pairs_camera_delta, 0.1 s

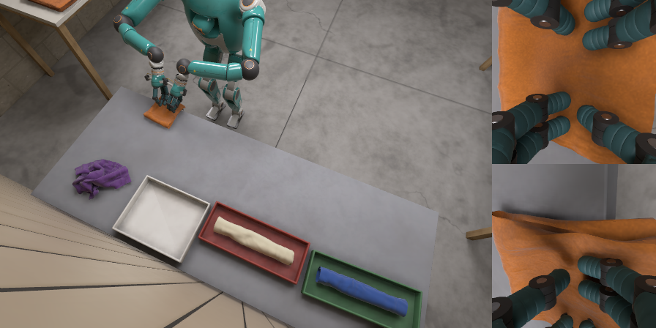R -441 -319 1336, -7 83 55, 36 -49 79, 6, tips 0 -12 145, 12 11 147, -12 11 147. L -375 -286 1324, -39 69 61, 37 -49 79, 5, tips 0 11 145, 12 -11 147, -12 -10 146. Base. Camera 1116, 2 -42 -91

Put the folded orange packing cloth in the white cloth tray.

R: position x=-1 y=+1 z=+7 rotation rx=+0.5 ry=+0.3 rz=+0.0 grip=+11 thumb thumb_x=+0 thumb_y=+0 thumb_z=+0 index index_x=+0 index_y=+22 index_z=+5 middle middle_x=+0 middle_y=+1 middle_z=+0 | L: position x=+2 y=+1 z=+5 rotation rx=+0.4 ry=+0.4 rz=-0.2 grip=+11 thumb thumb_x=+0 thumb_y=+12 thumb_z=+4 index index_x=+0 index_y=+0 index_z=+0 middle middle_x=+0 middle_y=+0 middle_z=+0 | base forward=+0 left=+0 turn_left=+0.0
